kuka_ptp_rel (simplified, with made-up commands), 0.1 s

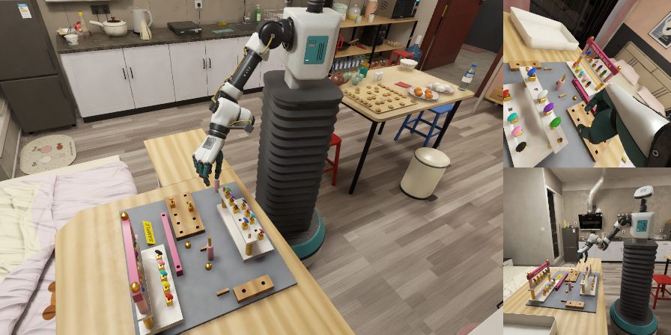R joints 9 36 107 9 -81 50, 480 -456 180, 13 1 -99, 74 -67 9, 17, tips 15 24 124, 15 69 126, 6 43 74, -10 41 66, -22 39 60. Torso joints 452. Base. Camera 1205 -486 801, -77 17 -62, 18 98 5

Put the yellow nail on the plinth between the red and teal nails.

PTP_REL {A1 -3.51, A2 6.51, A3 -1.30, A4 8.72, A5 8.18, A6 -5.46}
GRIP(16.7)
